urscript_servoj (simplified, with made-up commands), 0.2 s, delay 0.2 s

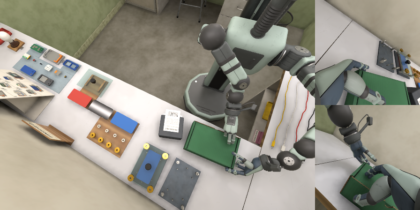R joints 137 1 54 111 43 27 24, 528 65 71, 32 34 -88, 94 -2 33, 57, tips 12 5 104, 20 73 105, 6 75 105, -8 34 56. L joints 109 36 66 74 24 -28 30, 650 83 93, -2 -97 -25, -75 -15 64, 79, tips 13 7 104, 20 -83 106, 5 -86 105, -9 -34 55. Torso joints 561. Base. Camera 740 -191 809, -29 -18 -94, -39 92 -6
right: servoj([2.3873, 0.0116, 0.9349, 1.9384, 0.7432, 0.4745, 0.4164])
right: rq_move(76)
right: set_thumb([0.012, 0.005, 0.104])
right: set_index([0.020, 0.073, 0.105])
right: set_middle([0.006, 0.075, 0.105])
right: set_ring([-0.008, 0.034, 0.056])
left: servoj([1.9059, 0.6287, 1.1492, 1.2879, 0.4129, -0.4865, 0.5197])
left: rq_move(5)
left: set_thumb([0.013, 0.007, 0.104])
left: set_index([0.020, -0.083, 0.106])
left: set_middle([0.005, -0.086, 0.105])
left: set_ring([-0.009, -0.034, 0.055])
set_torso([0.561])
set_base([0.000, 0.000, 0.0000])

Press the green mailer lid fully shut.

right: servoj([2.3807, 0.0145, 0.9312, 1.9324, 0.7370, 0.4573, 0.4083])
right: rq_move(81)
right: set_thumb([0.013, 0.005, 0.104])
right: set_middle([0.004, 0.072, 0.106])
left: servoj([1.9093, 0.6350, 1.1437, 1.2736, 0.4144, -0.5039, 0.5143])
left: set_thumb([0.013, 0.008, 0.105])
left: set_index([0.020, -0.085, 0.105])
left: set_middle([0.005, -0.085, 0.105])
